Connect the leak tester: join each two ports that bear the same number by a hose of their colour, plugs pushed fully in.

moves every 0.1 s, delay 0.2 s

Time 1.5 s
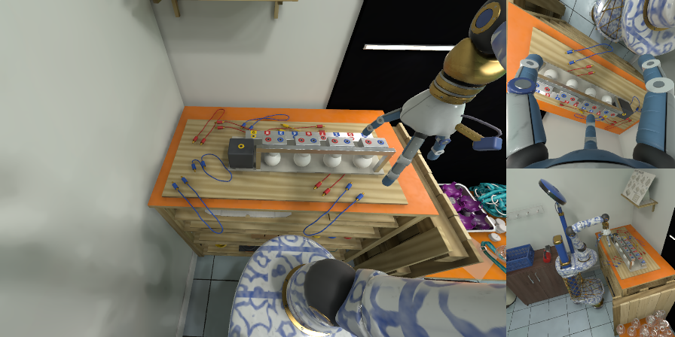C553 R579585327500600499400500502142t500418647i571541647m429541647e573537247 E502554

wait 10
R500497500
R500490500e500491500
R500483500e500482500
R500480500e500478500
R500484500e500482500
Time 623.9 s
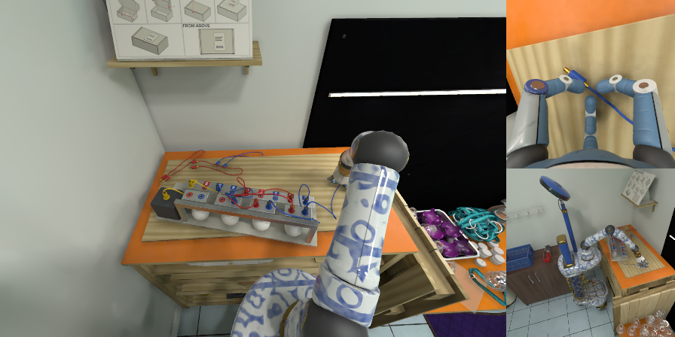C545 R601679407525590535450543425019t500483632i515509632m484509632e564567330 E497546

Rt500504500i496498500m504498500
Rt500502499i498499499m502499499
Rt500504498i495497497m505497497
Rt500506497i492495495m508495495
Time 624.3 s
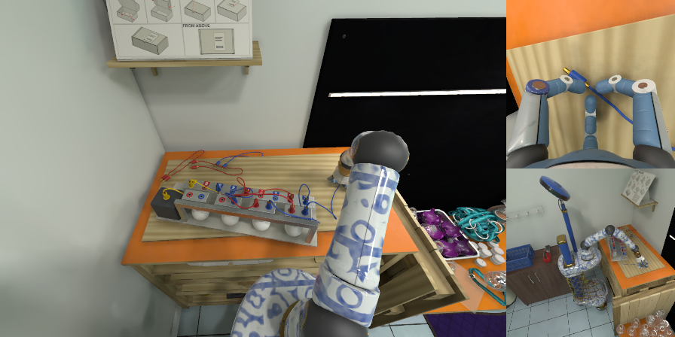C545 R601679407525590535450543425015t500485632i513508632m487508632e563567330 E497546

Ri492496495m508496495
Rt500498502i502501503m498501503
Rt500497503m496502504
R500501500
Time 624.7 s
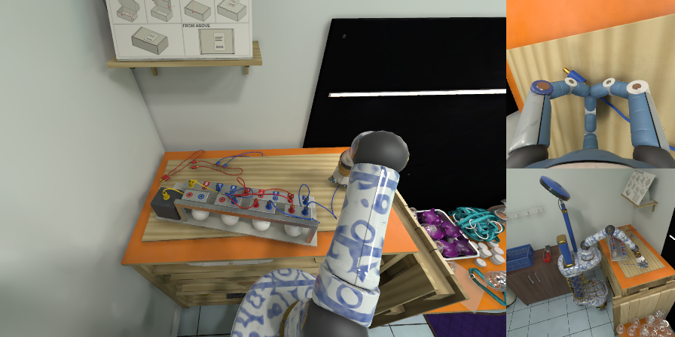C545 R601679407525590535450543425003t500489630i508504629m492504629e564567330 E497546

hold
R500501500
Rt500504501i496498500m504498500
R500501500
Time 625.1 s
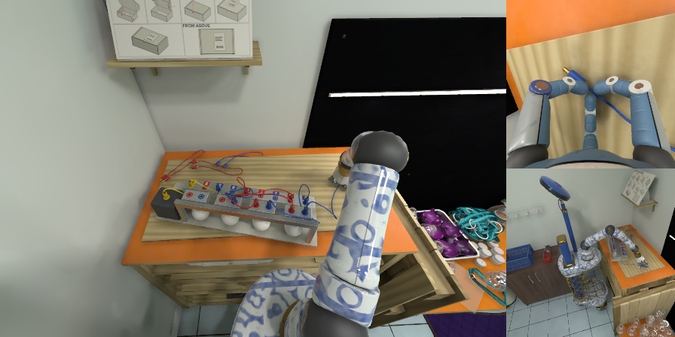C545 R601679407525590535450543425010t500487632i512506633m489506632e564567330 E497546

Rt500504501i495498500m504498500
Rt500504501i496498500m504498500
Rt500504501i496497500m504498500
Rt500505500i495497499m505497499
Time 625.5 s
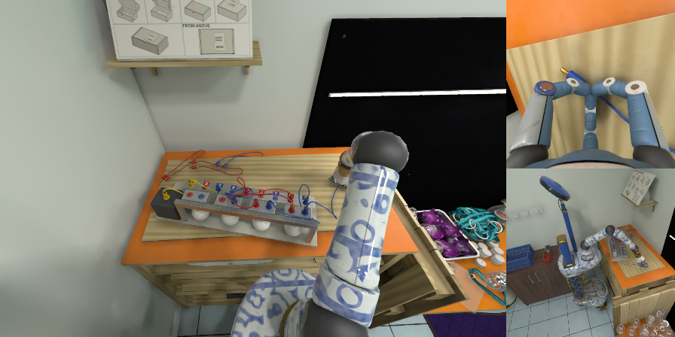C545 R601680407525590535450543425001t500493632i507505633m492504633e564567330 E497546

R500500500t500505500i494496499m506496499
R500497500t500505499i498499498m507496498
R500492501t500504497i494496495m506497495
R500487501t500507494i489494491m510494491
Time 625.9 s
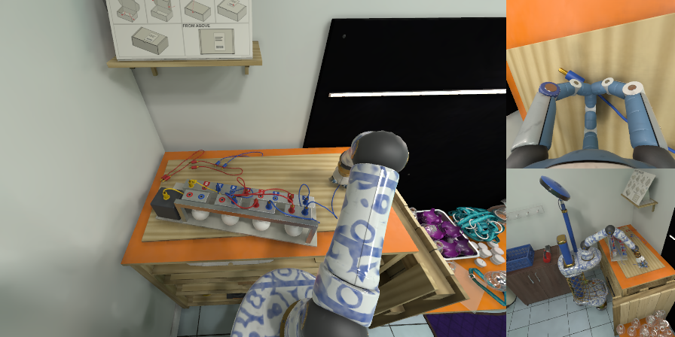C545 R601679407525590535450543425000t500495635i507504636m493504636e563567330 E497546

R500483500t500510492i486491489m513492488
R500481499t500510493
R500484500
R500492500
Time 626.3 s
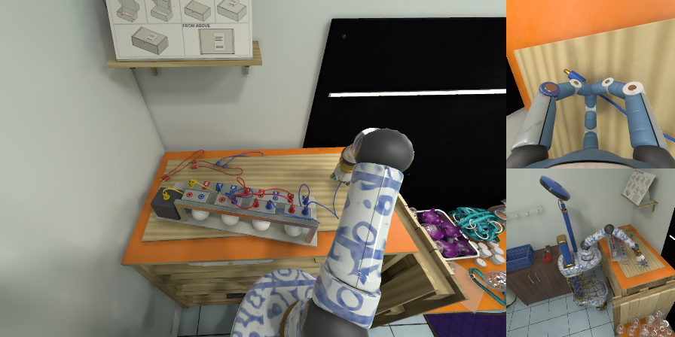C545 R601672407525590535450543425000t500495634i507504635m493504635e563563327 E497546

hold
hold
hold
hold
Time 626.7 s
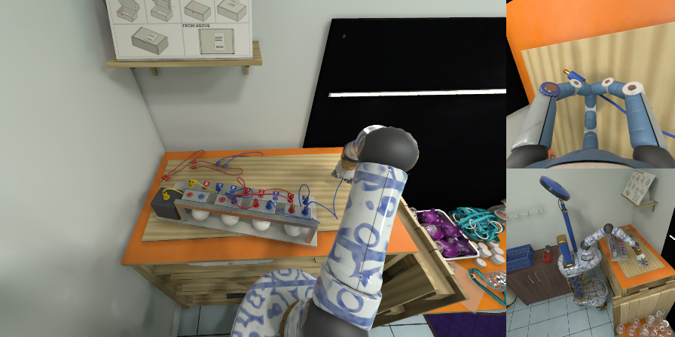C545 R601670407525590535450543425000t500495634i507504635m493504635e563562326 E497546

hold
hold
hold
hold
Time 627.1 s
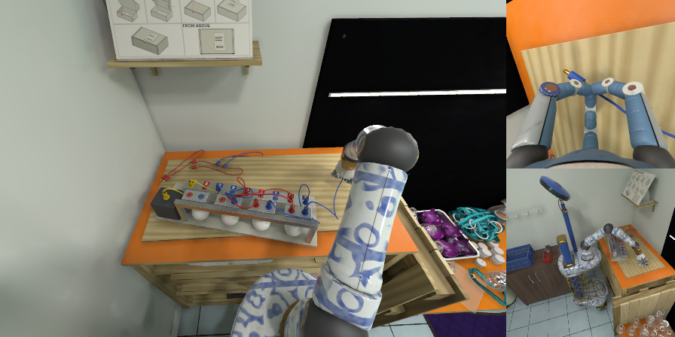C545 R601670407525590535450543425000t500495634i507504635m493504635e563562326 E497546

hold
hold
hold
hold
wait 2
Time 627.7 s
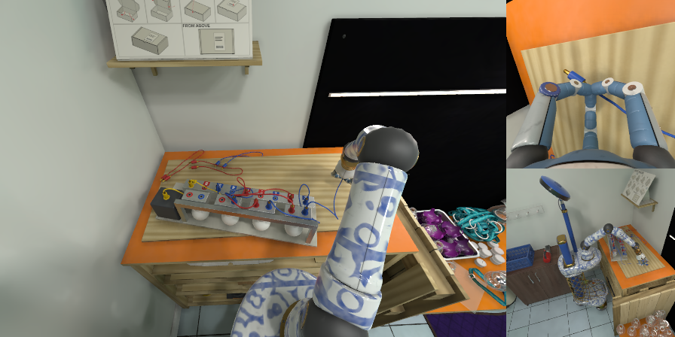C545 R601670407525590535450543425000t500495634i507504635m493504635e563562326 E497546

hold
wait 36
R495490499502499500500
R488479498504497500500
R479464496506495499500
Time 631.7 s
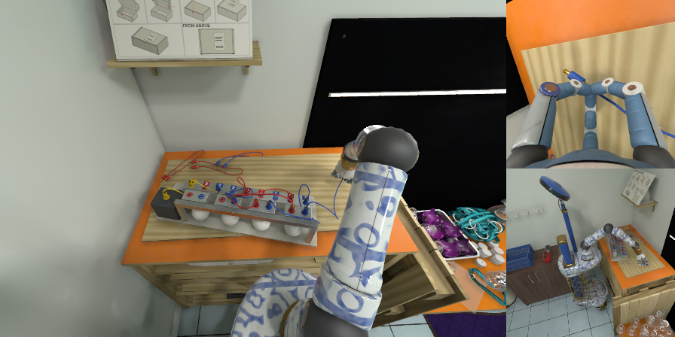C546 R600669407524590536450543425000t500495634i507504635m493504635e563561325 E497546

R470454494507494499500
R462451492505493500500
R458453491503493501500
R454459491500493502500e481478470
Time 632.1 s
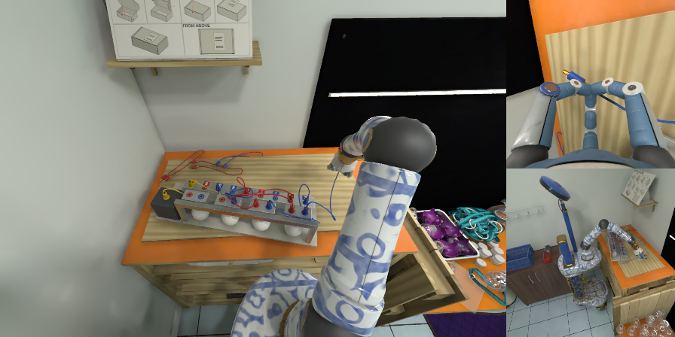C545 R588651405522586546457551425000t500495634i507504635m493504635e556548313 E497546

R449465490496493504500e482483474
R444472488492493505500
R442478487489493506500
R441486486484493508500
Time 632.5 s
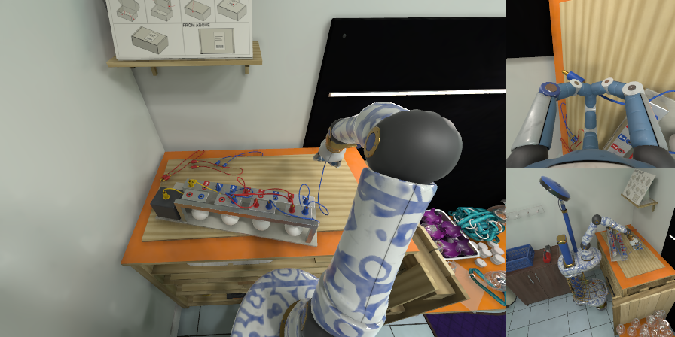C545 R566635400513589544463546419000t500496634i506504635m493504635e548539302 E497546

R441493485478492509500
R444502483471492509500
R449511481464493510500
R460521481460494510500
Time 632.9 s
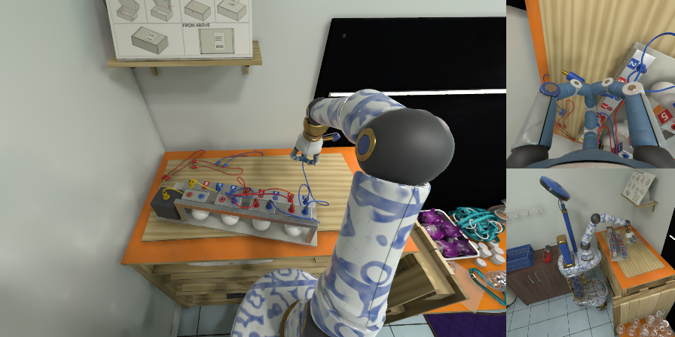C545 R541631392500599516469515406000t500496634i506504635m493504635e546541306 E497546

R471527481459494509500
R478530477461495508500
R482530473467496507500
R487523472478498505500
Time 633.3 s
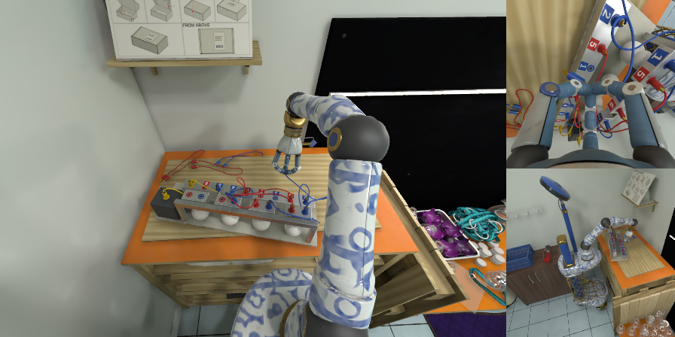C546 R527641381489590459479457412000t500496634i506504635m493504635e546561329 E497546

R492515474489499503500
R496508480
R499504488
R500502495499500500500
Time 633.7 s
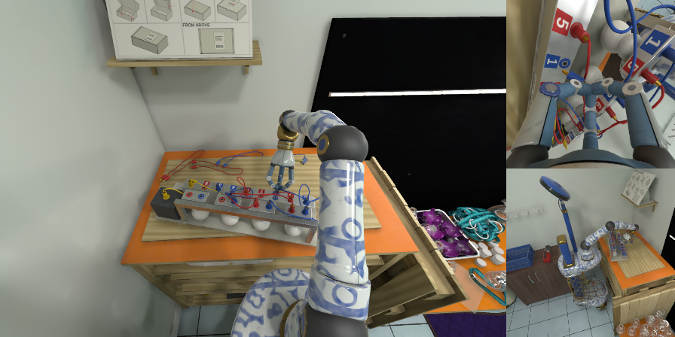C545 R523648370487579440483439423000t500496634i506504635m493504635e546566334 E497546

hold
hold
hold
hold
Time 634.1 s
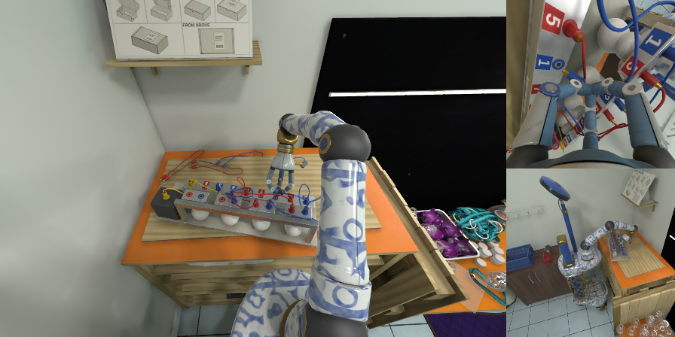C545 R523649368487579440483438423000t500496634i506504635m493504635e546566333 E497546

hold
hold
R501503500
R501507500
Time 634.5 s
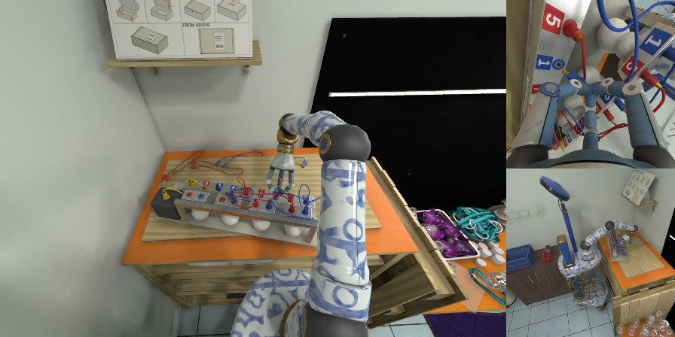C545 R523649368487579440483438423000t500496634i506504635m493504635e546566333 E497546

R501509501
R501508501
R500506500
R498505498
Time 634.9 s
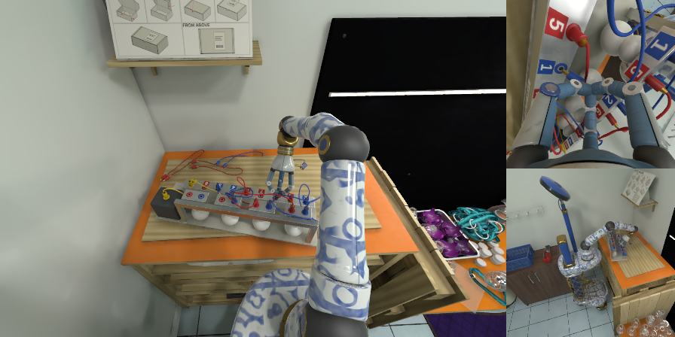C545 R523652369487579440483438423000t500496634i506504635m493504635e547567335 E497546

R497504498
R498502499
R499502502502500500500
R500502504503500499500
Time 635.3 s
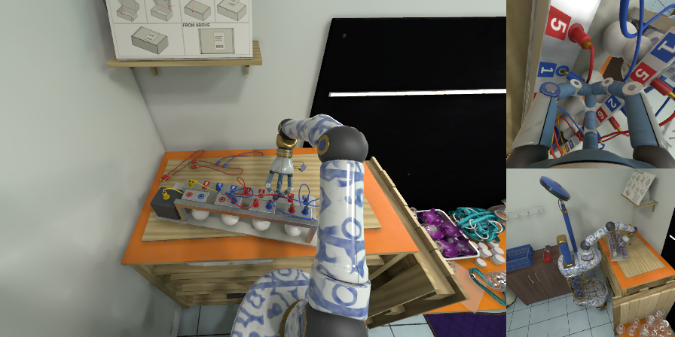C545 R522654368487579440483438423000t500496634i506504635m493504635e547568335 E497546

R500500505505500499500
R500499506508500498500
R500498507510501498500e494486490
R500499509512501497500e494484488
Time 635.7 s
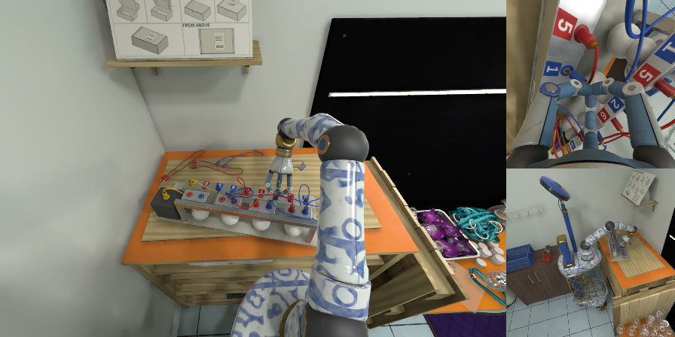C545 R522654370488583446483445419000t500496634i506505635m493504635e546565333 E497546

R499499510513500497500
R499500509512500497500
R500501506507500498500
hold
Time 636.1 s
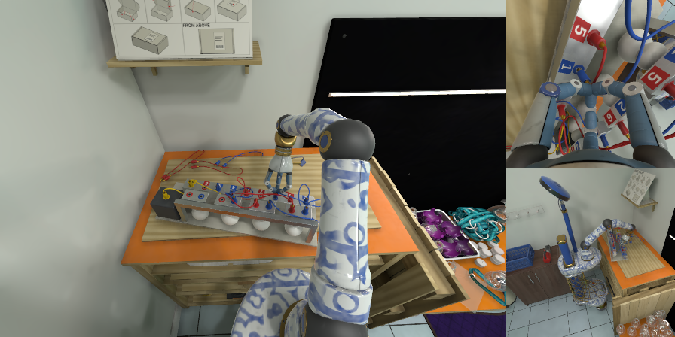C545 R522654374491592461480460410000t500496634i506505635m493504635e544559328 E497546

R500501501501500500500
hold
hold
hold
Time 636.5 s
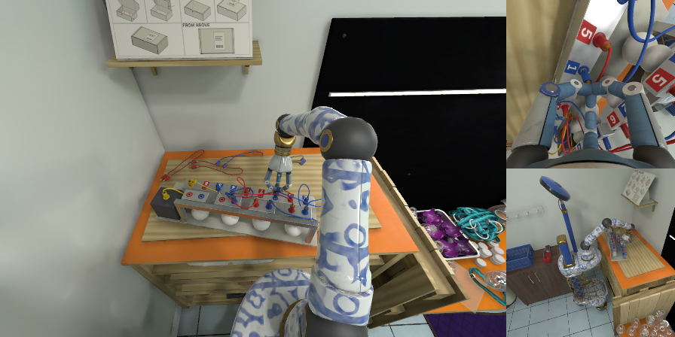C545 R522653375492593463480462409000t500496634i506504635m493504635e544558328 E497546

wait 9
R500502499
R500506499
R500510498
R499512498
R499512498
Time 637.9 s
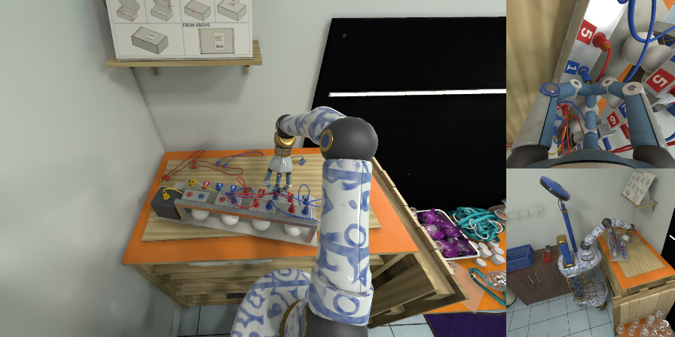C545 R522655375492593464480463409000t500496634i506504635m493504635e544558328 E497546

R499513498
R500513498
R500511498
R500512498i487491490
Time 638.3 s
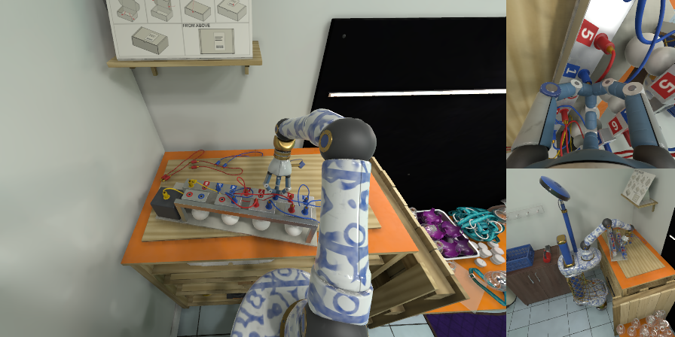C545 R522658374492593464480463409000t500497633i506505634m493505634e544559329 E497546

R500513498
R500513498
R500514498
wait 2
R500504500m514490491
R500507498t500507495i487490491m513491491
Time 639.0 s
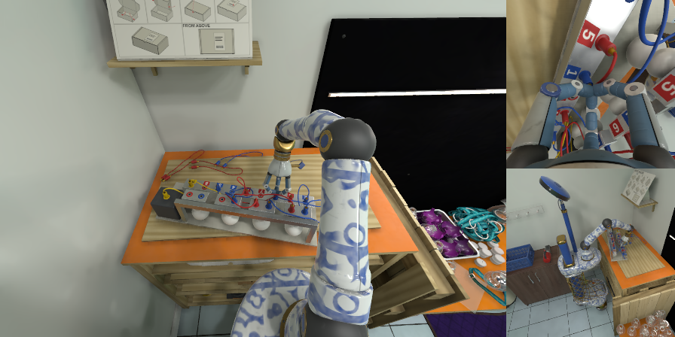C545 R522658375492593464480463409000t500497632i506506633m493506633e544559329 E497546

R500506497t500501497i493494494m508494494
R500502498t500490500i503499497m497500497
R499501499t500483502i511504499m490505499
R500501500t500483502i512506500m489507500
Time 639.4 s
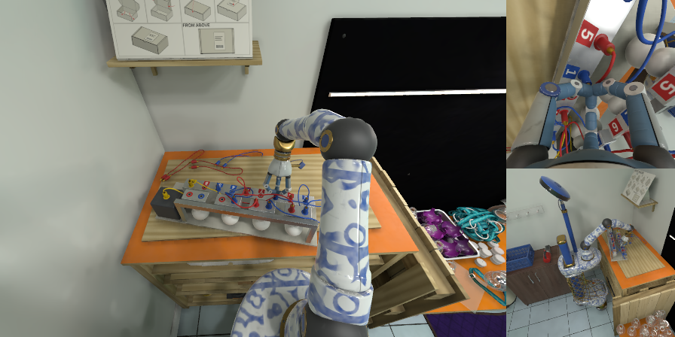C545 R522657374492593464480463409000t500495631i507505632m492504632e544558328 E497546

R500499500i512506502m492505501
R500495500t500497499i508504501
R500486502i503502500
R501476505i499500500
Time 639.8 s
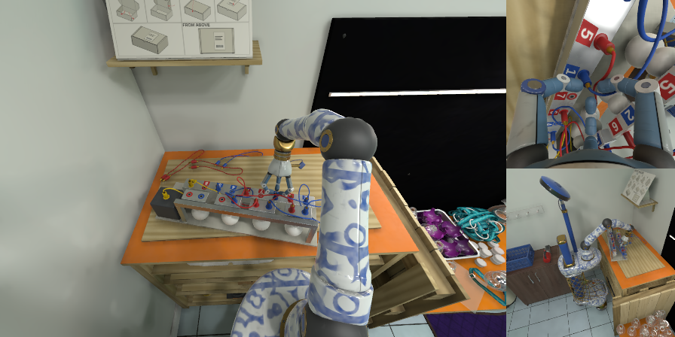C545 R522657374492593464480463409027t500479633i519511633m482510632e544558328 E497546

R500470508i498499500
R498469510i498499500
R497469511
R496471511
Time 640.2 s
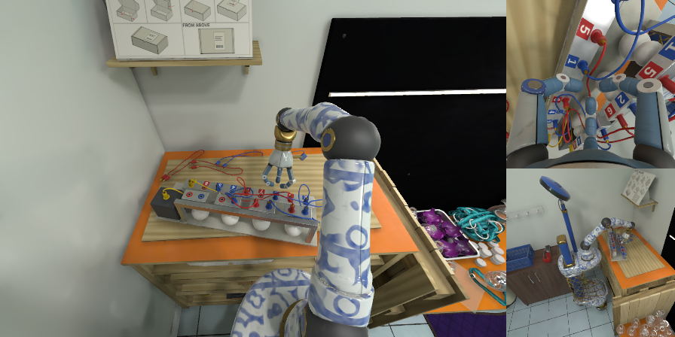C545 R522645377492593464480463409026t500479633i519511632m482511632e544556326 E497546

R497477509
R498485505
R499493502
hold
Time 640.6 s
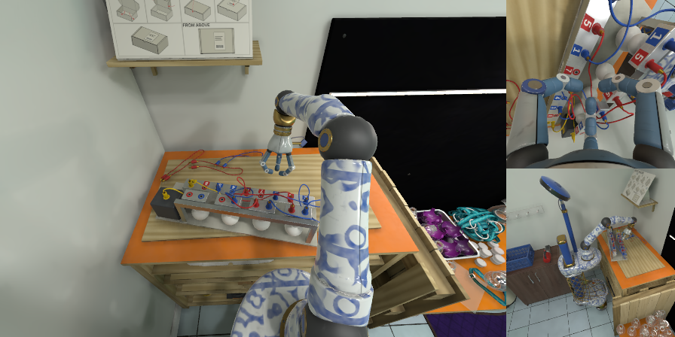C545 R520634381492593464480463409026t500479633i518511632m482511632e542556326 E497546

hold
R500496500t500502500i498499500m501499500
R500489500500501500500t500502499i497498499m503498499
R497476499501507499500t500502500i499499500m501499500
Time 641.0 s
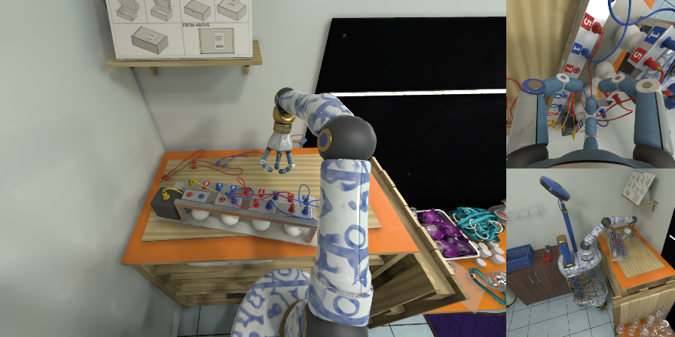C545 R520633381492593463480463409025t500479632i518510632m482510632e542557326 E497546

R494465497502516497500t500502499i498499499m503498499
R489469497502527496500t500500501i500500501m500500501
R484482499502536496500
R481492504501540497500
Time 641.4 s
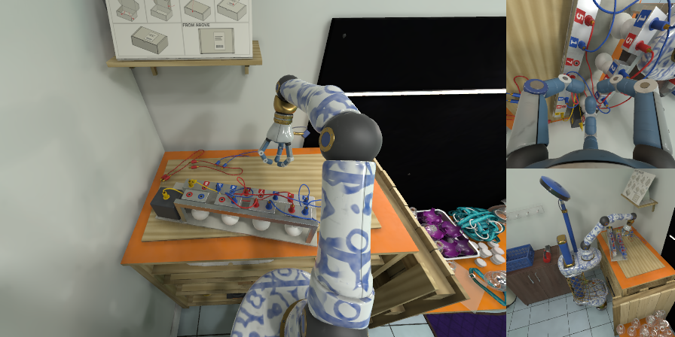C545 R517621381487594469458466416020t500482632i516509632m485509632e541551321 E497546

R480497507501540498500
R480499510500541499500
R479500511498541500500
R478500515497541502500
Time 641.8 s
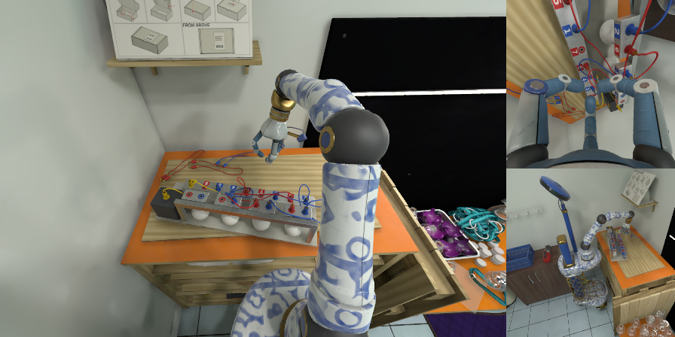C545 R508619383476595481416470456022t500481633i516509633m484509633e538547316 E497546

R477501518496541503500
R476502522495540505500
R476503527494540506500
R475507531493540507500
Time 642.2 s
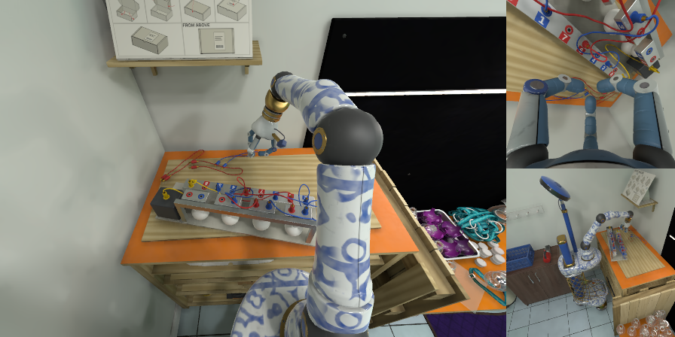C545 R498620391464593494407465515022t500481633i516509633m484509633e535548317 E497546

R473513534492539509500
R474524536492536510500
R474534538491534510500
R476543537491530509500
